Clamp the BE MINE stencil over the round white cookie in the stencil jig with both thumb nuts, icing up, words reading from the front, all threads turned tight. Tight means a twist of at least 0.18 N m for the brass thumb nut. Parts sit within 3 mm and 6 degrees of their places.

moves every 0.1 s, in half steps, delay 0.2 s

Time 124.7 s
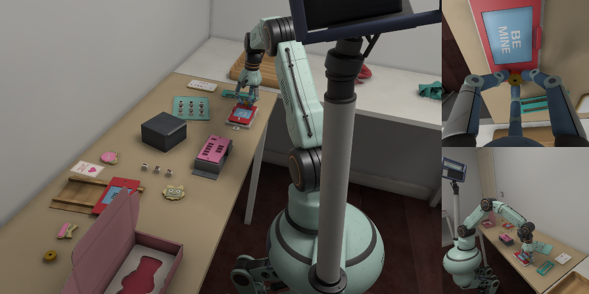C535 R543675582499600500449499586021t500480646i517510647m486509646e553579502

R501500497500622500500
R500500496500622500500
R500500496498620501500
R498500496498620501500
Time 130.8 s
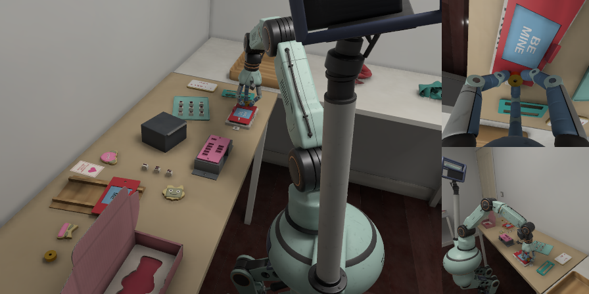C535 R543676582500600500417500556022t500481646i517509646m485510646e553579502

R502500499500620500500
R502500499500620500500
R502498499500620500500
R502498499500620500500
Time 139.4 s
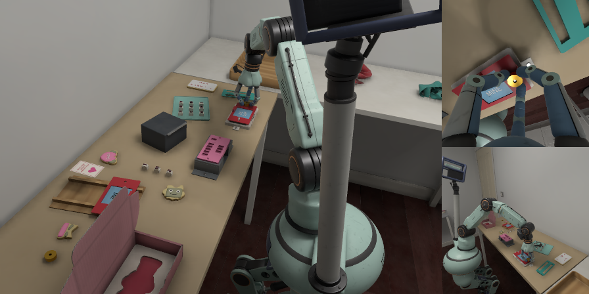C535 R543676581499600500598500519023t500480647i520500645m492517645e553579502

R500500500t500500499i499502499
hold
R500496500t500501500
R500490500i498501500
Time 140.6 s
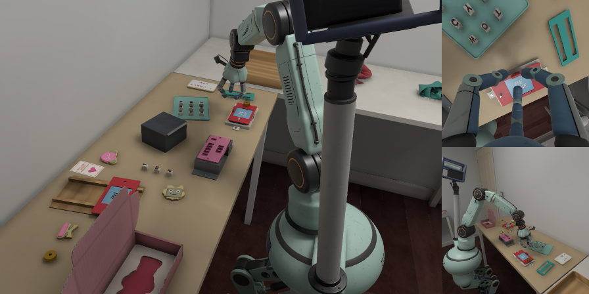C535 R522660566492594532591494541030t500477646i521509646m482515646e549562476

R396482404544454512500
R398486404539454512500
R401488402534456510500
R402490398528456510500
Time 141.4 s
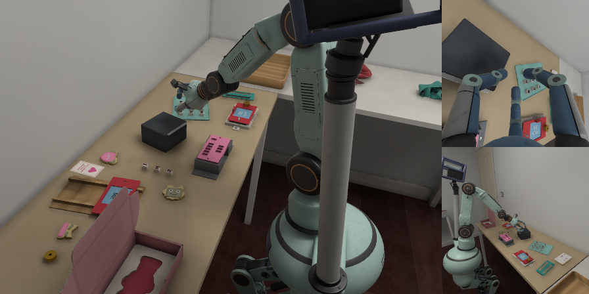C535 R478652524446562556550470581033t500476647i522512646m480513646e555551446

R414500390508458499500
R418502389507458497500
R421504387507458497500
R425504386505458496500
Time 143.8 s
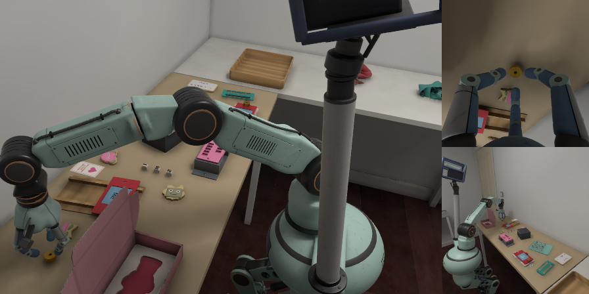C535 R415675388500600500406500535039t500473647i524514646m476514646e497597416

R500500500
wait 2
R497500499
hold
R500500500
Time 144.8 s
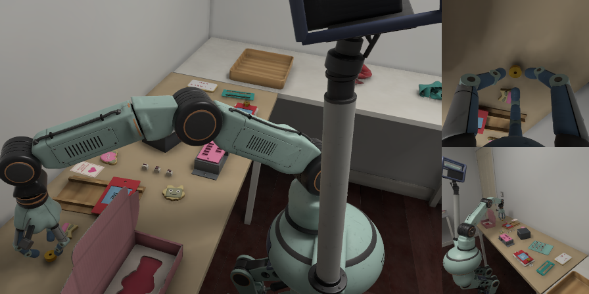C535 R415675388500600500406499535039t500473647i524514646m476514646e497597416

R501526502
R499534503t500505500i496498500m504498500
R498530501t500506500
R500522500i496498500m504498500
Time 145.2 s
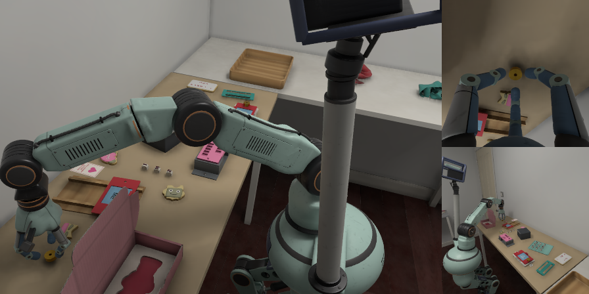C535 R415678388500600500406500535039t500473647i524514646m476514646e496598416

Rt500506500i496498500m504497500
R500504500t500506500i496498500m504497500
Ri496498500
Rt500500499i500499500m504498500
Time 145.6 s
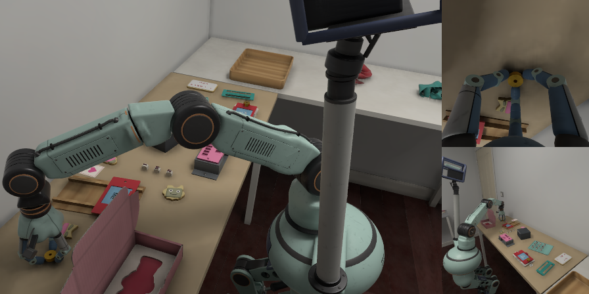C535 R415682388500600500406500535028t500479647i520511646m481512646e495599416

Rt500503499i498498499m502499499
Rt500507497i493495496m507496496
Rt500512495i487493494m511494494
Rt500512495i486492493m513493494
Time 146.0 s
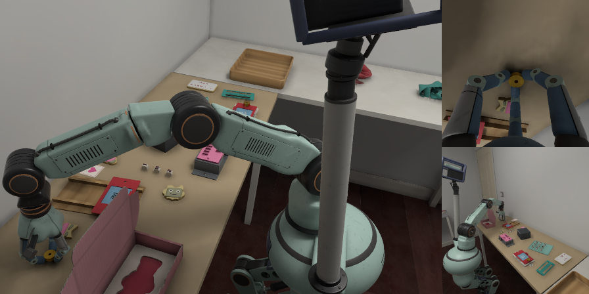C535 R415682388500600500406500535024t500481647i518511647m483509647e495599416

Rm512493494
R501496502i487491493
R500486504
R504460520498500505500
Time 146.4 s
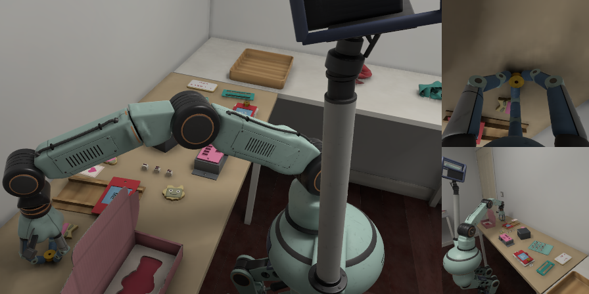C535 R415682388500600500406500535021t500483646i517511646m484509646e495599416

R511434543496498512500
R522422575494490526500
R531430602493482540500
R541442621498474548500
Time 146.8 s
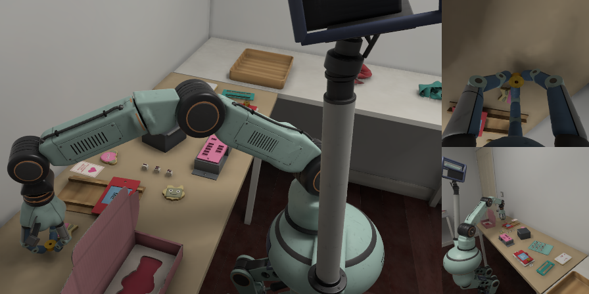C535 R416674393495600499406496534021t500483646i517511646m484509646e500591419

R549452631506470556500
R558464630515470557500
R562470630525472555500
R562478626534476546500
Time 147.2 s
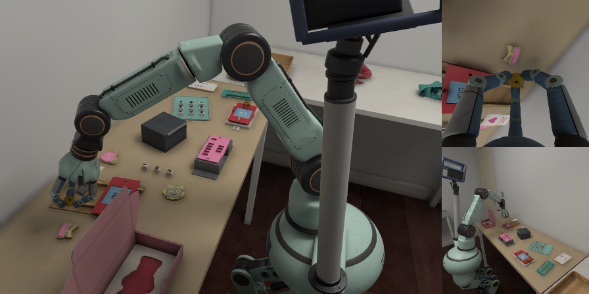C535 R423661418462592492409463517021t500483646i517510646m484509646e524565436

R562482624542480539500
R554488605539484527500
R547492589537490517500
R541494578535494512500
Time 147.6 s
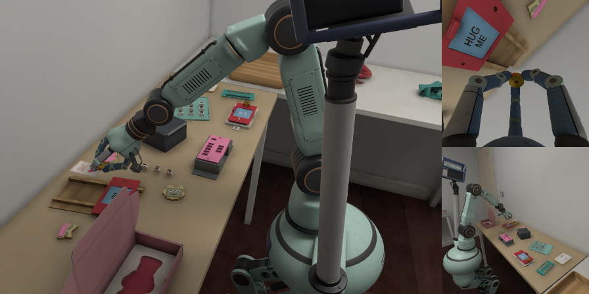C535 R435655445432573501427432489021t500483646i517510646m484509646e545554442

R548494584538494508500
R563492600548492502500
R574492612556492494500
R579494614557492485500
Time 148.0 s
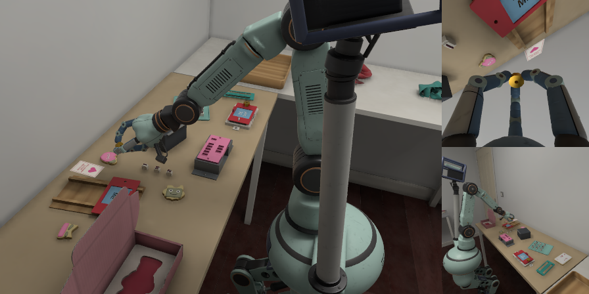C535 R445653463423563514437431465021t500483646i517510646m484509646e553552443

R580496610553492476500
R583498608552492468500
R587500607548494463500
R591500605544494460500
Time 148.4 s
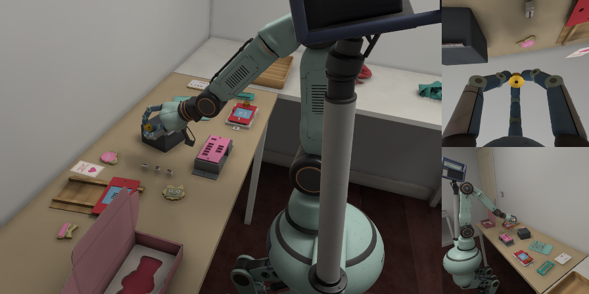C535 R462651488427559533436457437021t500483646i517510646m484509646e561550441

R595502604540492455500
R598506602536490451500
R601508599529490445500
R606508599518488439500
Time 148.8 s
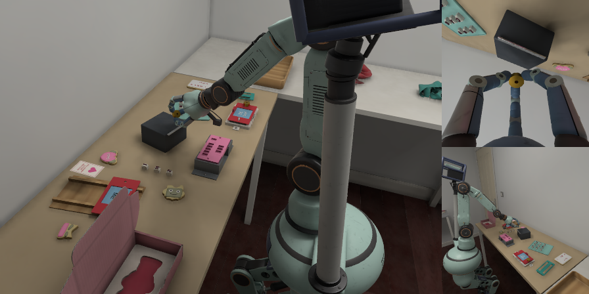C535 R481651511442564550435499424021t500483646i517510646m484509646e564549438

R599510589506486441500
R577510568494488455500
R560508551486488467500
R550510542485488469500
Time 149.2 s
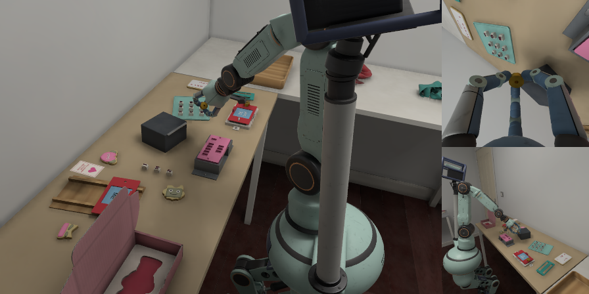C535 R502653530465575556450536421021t500483646i517510646m484509646e561550440

R552512543483486468500
R572524559464478461500
R590536571448470457500
R583548565445470466500
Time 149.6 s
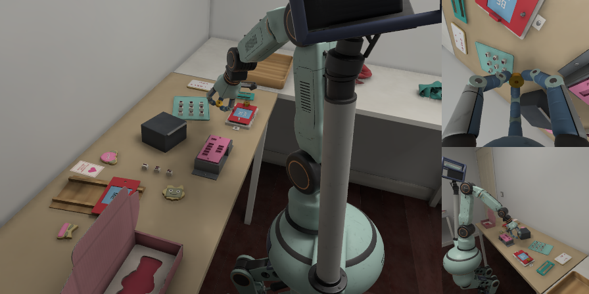C535 R515655540480587544468537413021t500483646i517510646m484509646e557551447

R564552545452474479500
R533540523470486491500
R511522506488496496500
R502508499
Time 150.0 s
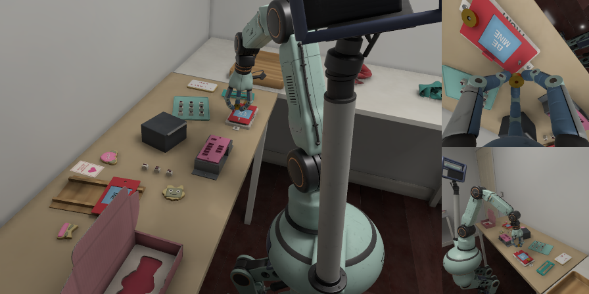C535 R532665552498600506494506400021t500483646i517510646m484509646e550560474

hold
hold
R498502501
R497506499
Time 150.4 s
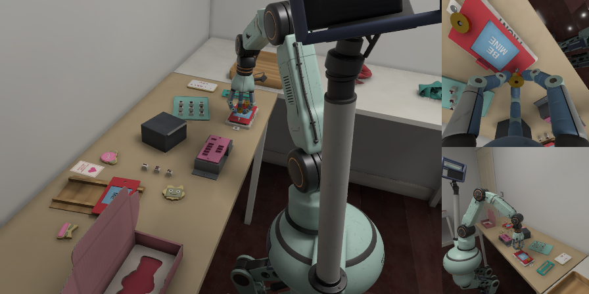C535 R534668553500600500496500400021t500483646i517510646m484509646e550563479

R498512496
R498518496
R499518498
R499516498
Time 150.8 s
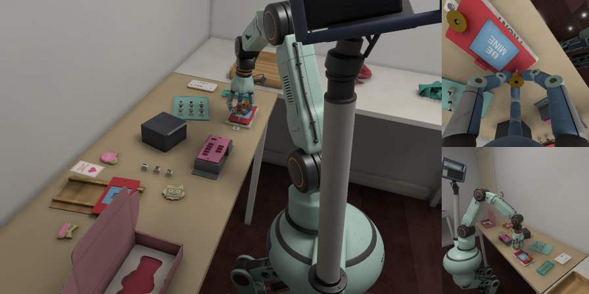C535 R534670552500600500496500400021t500483646i517510646m484509646e550563479

R499514498
R500510500
R501506502
R500506500
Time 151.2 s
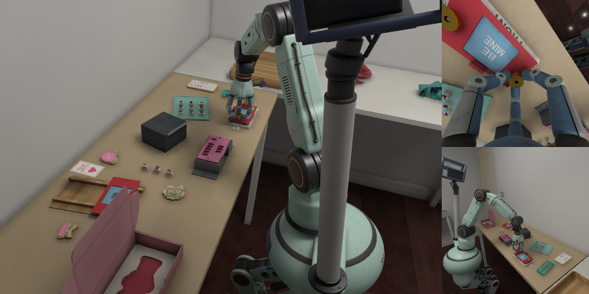C535 R533673552500600500496500400021t500483646i517510646m484509646e549564480

R500506500
hold
hold
R500504500
R501502502
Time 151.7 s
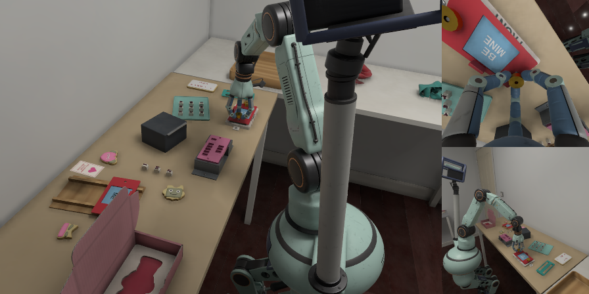C535 R533673552500600501496501400021t500483646i517510646m484509646e549564480

R503498501
R503496501
R503500501
R501504502
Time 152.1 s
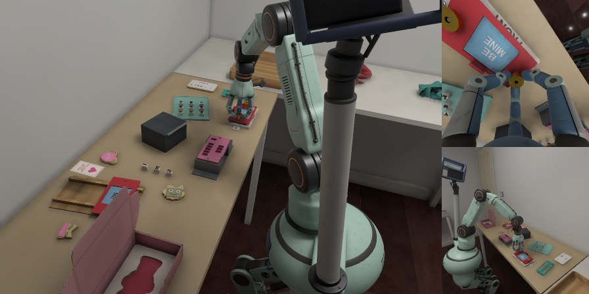C535 R534673552500600500496500400021t500483646i517510646m484509646e549564480

R501506502
R501506502
hold
hold
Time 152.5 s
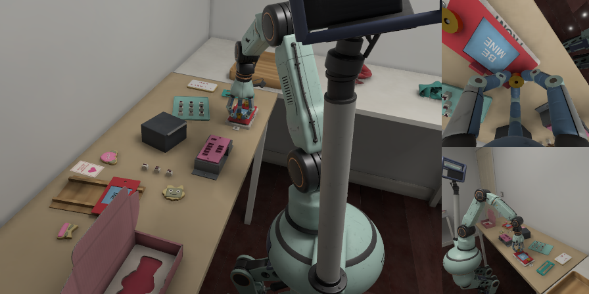C535 R534674552500600500496500400021t500483646i517510646m484509646e549564481

hold
R500506500i488492495
R500510500500508500500
R500508500498550501500t500509496i489493495m511493494
R500502500498594501500
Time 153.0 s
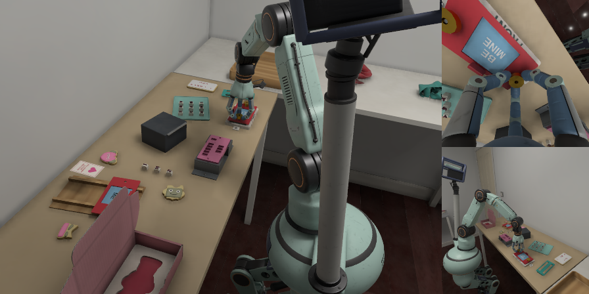C535 R534675552500600500495500400021t500483646i517511646m484509646e549564481

R500502500500616500500
R500502500500620500500m510493495
R500500500498620501500
R498502501498620501500
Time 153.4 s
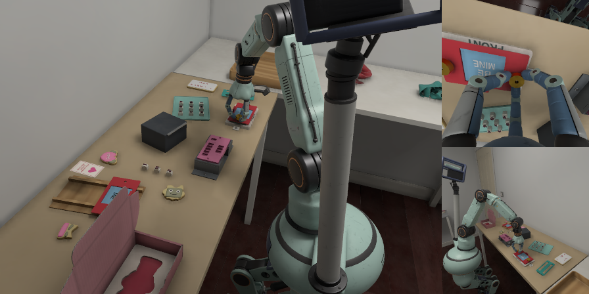C535 R534675552500600500433500426021t500483646i518510646m485510646e549565482

R498502501498620501500
R499500498500620500500i488495494m508493495
R500502500500620500500
R498502501500620500500
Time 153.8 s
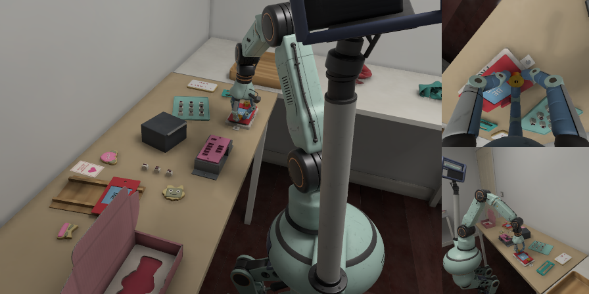C535 R534676552500600500400500506021t500482647i518509646m485509646e549565482

R498500501498620501500
R500500500498620501500
R501500502500622500500
R501500502500620500500
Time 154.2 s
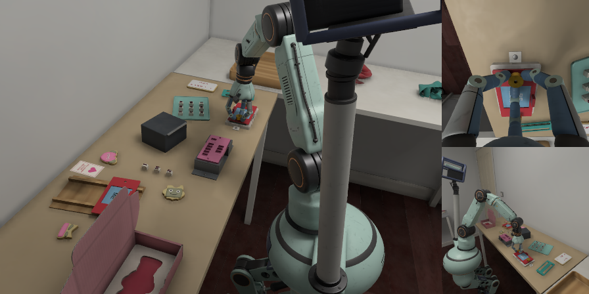C535 R534676552500600500443500582021t500482647i517510646m484508646e549565482

R501500502500620500500
R501500502500620500500
R500500500500620500500i490495496m509495496
R500500500500620500500
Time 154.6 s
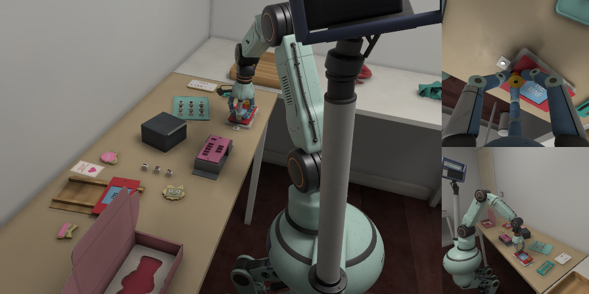C535 R534676552500600500529500596021t500482647i517510646m484508646e549565481

R501500502500620500500
R501500502500620500500
R502502499500620500500
R502502499500620500500
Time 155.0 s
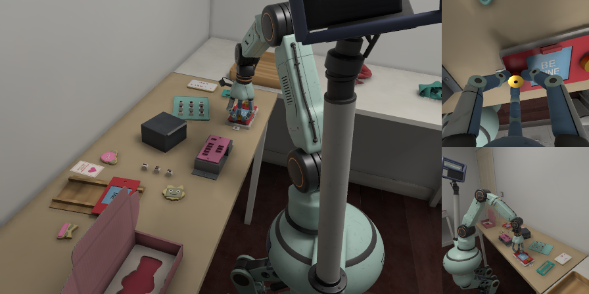C535 R534676552500600500593500537021t500482647i517510646m484509646e549564481

R500500500499622498500
R500500500499620498500t500507497i492496497m507496497
R502502499500620500500t500502499i497499499m502498499
R502502499500612500500t500499500i501500500m499500500
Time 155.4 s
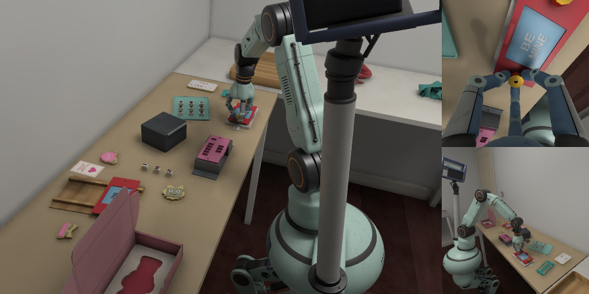C535 R534676552500600500587500450021t500482647i517510646m484509646e549564481

R500500500500570500500t500497500i503502500m497502500
Rt500496500i504503500m496503500
hold
Rt500497500i501501500m498501500
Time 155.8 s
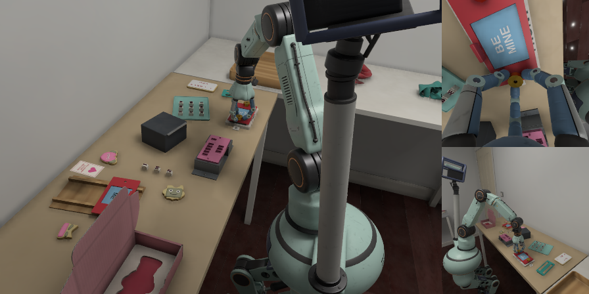C535 R534676552500600500539500408026t500479647i519510646m482510646e549564481

R500500500500492500500m499501500
R500500500500450500500
R502500499500406500500
R502500499500384500500
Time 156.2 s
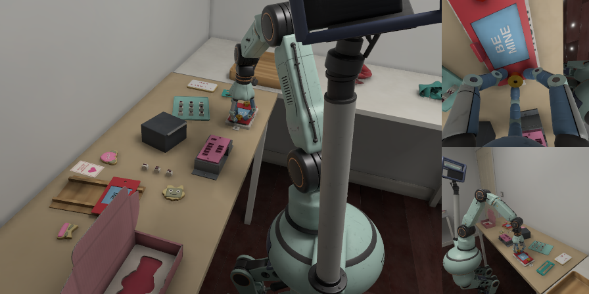C535 R534676552500600500545500411032t500476647i521512646m479511646e549564481

R502500499500380500500
R503500501500380500500
R501500502500380500500
R501498502502380499500
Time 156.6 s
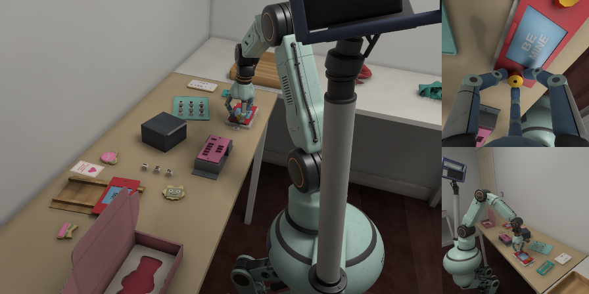C535 R534676552500600500597500475032t500476647i521512646m479512646e549564481

R500498500502380499500
R500500500500380500500
R501500502500380500500
R501500502500378500500
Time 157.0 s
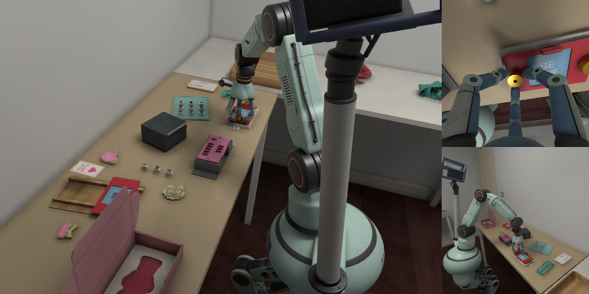C535 R534675552500600501580499560032t500476647i521512646m479512646e549564481

R501500502500380500500
R500500500500380500500
R498500501500380500500
R498498501500380500500
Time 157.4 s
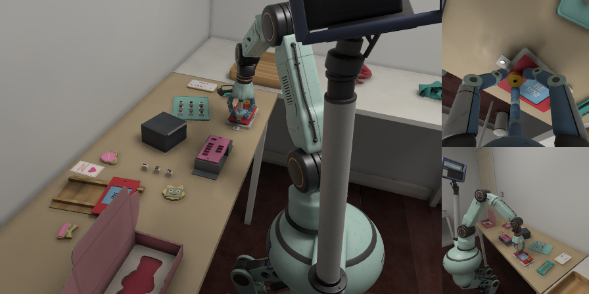C535 R534675552500600500502500600032t500476647i521512646m479512646e549564481

R498500501500380500500
R500500500502380499500
R498500501502380499500
R497498499500380500500
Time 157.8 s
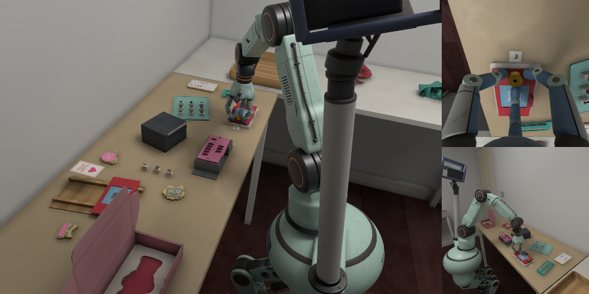C535 R534675552500600500423500564032t500476647i521512646m479512646e549565482

R499500498500380500500
R500500500500380500500
R500500500500382500500
R499500498502380499500
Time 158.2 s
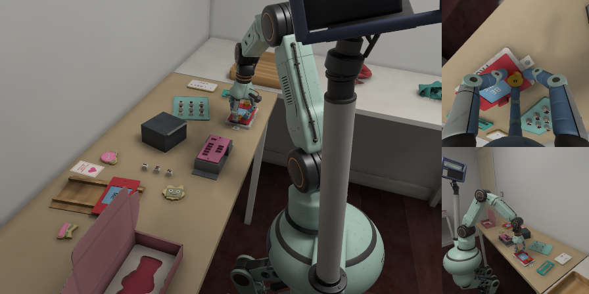C535 R534675552500600500402500479032t500476647i521512646m479512646e549564481

R499498498502378499500t500506499i496498500m503498500
R499498498500380500500
R500500500500388500500t500506500m503498501
R500500500500430500500t500499500i496498500m503498500
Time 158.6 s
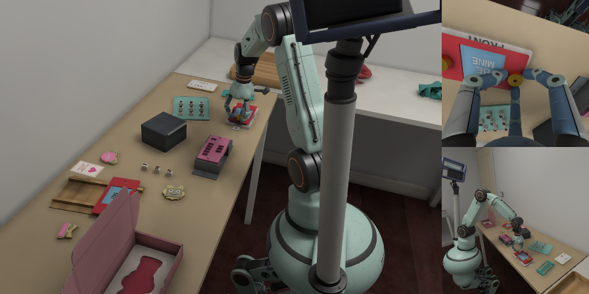C535 R534675552500600500456500410029t500478647i520511646m480511646e549564481

R499500498500476500500t500499500i501500500m504498500
Ri501500500m505498500
Rm504498500
R501500502500508500500t500504498i495497498m503499498
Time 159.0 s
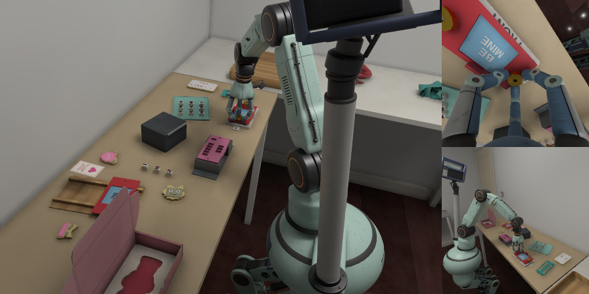C535 R534675552500600500497500400025t500479647i518511647m484509647e549564481

R501500502500550500500t500506498i492495497m505497497
R501500502500596500500t500505498i493496497
R501500502500616500500t500505498i492496497m506495496
R501500502500618500500t500505498i491496497m507495496
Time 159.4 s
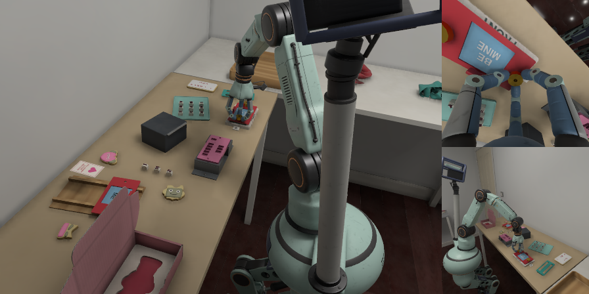C535 R534675552500600500471500404023t500480646i518510646m485509646e549564481

R501500502500620500500t500506498i490496496m508494496
R501500502500622500500t500507497i489495495m509494495
R501500502498620501500t500508497i488494495m510493495
R502500499498622501500
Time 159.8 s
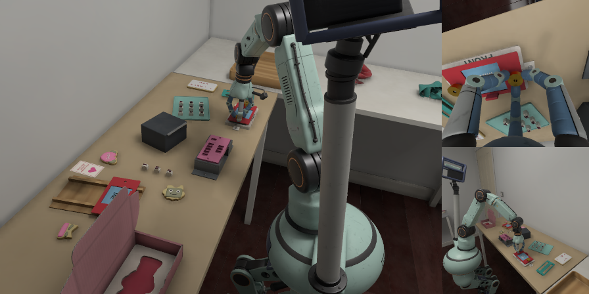C535 R534675552500600500408500462022t500481646i517510647m485509646e549564481

R502500499500620500500
R502500499500620500500
R502500499498620501500
R502500499498620501500
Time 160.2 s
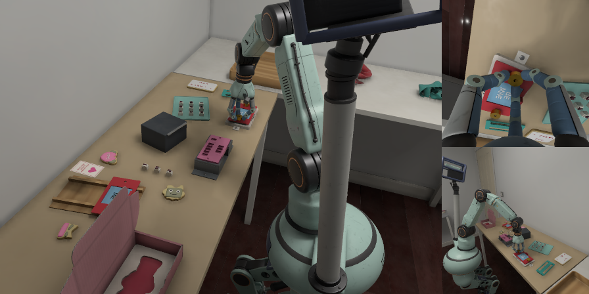C535 R534675552500600500413500549021t500481646i517510647m485509646e549564481

R500500500500620500500
R500500500500620500500
R502500499500620500500
R502500499500620500500
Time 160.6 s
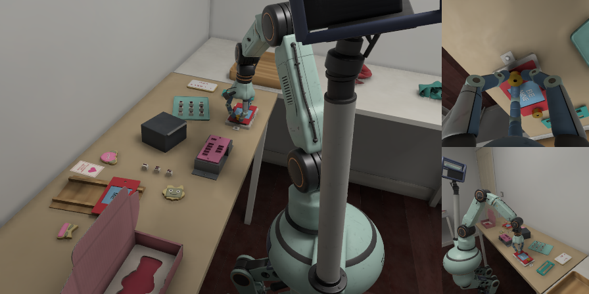C535 R534675552500600500484500599021t500481646i517510647m485509646e549564481

R499500498500620500500
R499500498498622501500
R499500498498622501500i488495494m509494495
R499500498500620500500
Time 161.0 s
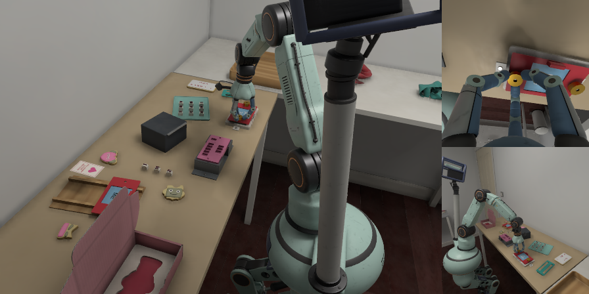C535 R534675552500600500567500574021t500481646i517510647m485509646e549564481

R499500498500620500500
R500500500500620500500
R498500501500620500500
R498500501500620500500t500506497i492496496m508496496
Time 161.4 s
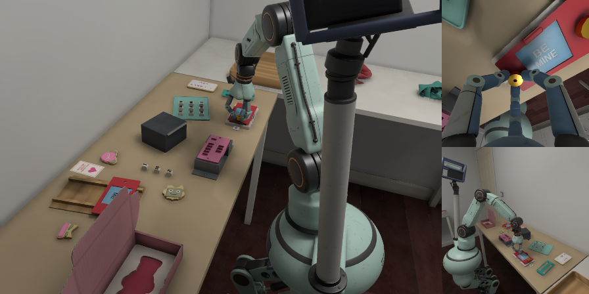C535 R534675552500600500600500493021t500481646i516510646m485508646e549564481

R498500501500622500500t500502499i497498499m503499499
R498500501498614501500t500499500i501500500m499500500
R500500500500572500500t500496500i503501500m497501500
R500500500t500496500i503502500m496501500
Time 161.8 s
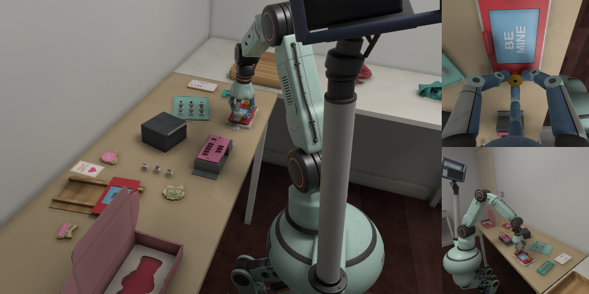C535 R534675552500600500557500418023t500480646i517510647m484509646e549564481

hold
Rm497502500
R500500500500492500500
R500500500500450500500i501500500
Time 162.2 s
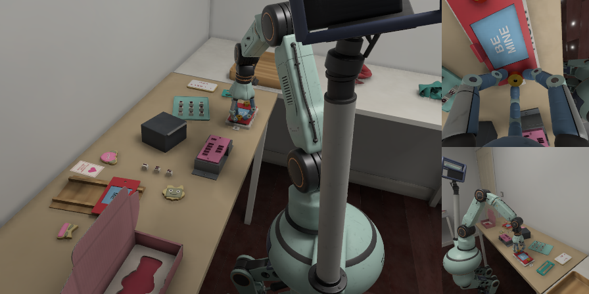C535 R534675552500600500539500408030t500476646i520512647m481510647e549564481

R502500499500406500500
R502500499500386500500
R502500499500382500500
R502500499500380500500
